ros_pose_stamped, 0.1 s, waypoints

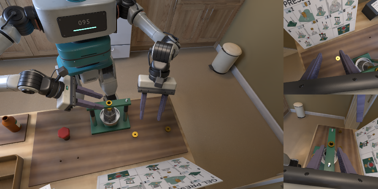R 443 -43 241, 18 76 -62, 97 -24 0, 44. L 601 112 273, 33 -18 -92, -44 -90 2, 58. Base. Camera 840 -124 860, -48 35 -81, 44 89 12
right_pose: {position: {x: 0.4429, y: -0.0433, z: 0.2411}, orientation: {x: -0.709, y: -0.555, z: -0.341, w: 0.270}}
right_gripper: {position: 0.0437}
left_pose: {position: {x: 0.6008, y: 0.1125, z: 0.2733}, orientation: {x: 0.956, y: -0.220, z: 0.187, w: 0.053}}
left_gripper: {position: 0.0583}
base: {forward: 0.0000, left: 0.0000, turn_left: 0.000}

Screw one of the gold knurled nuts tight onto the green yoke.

right_pose: {position: {x: 0.4312, y: -0.0778, z: 0.2497}, orientation: {x: -0.760, y: -0.506, z: -0.329, w: 0.241}}
right_gripper: {position: 0.0487}
left_pose: {position: {x: 0.5935, y: 0.1073, z: 0.2316}, orientation: {x: 0.975, y: -0.156, z: 0.153, w: 0.041}}
base: {forward: 0.0004, left: 0.0000, turn_left: 0.000}
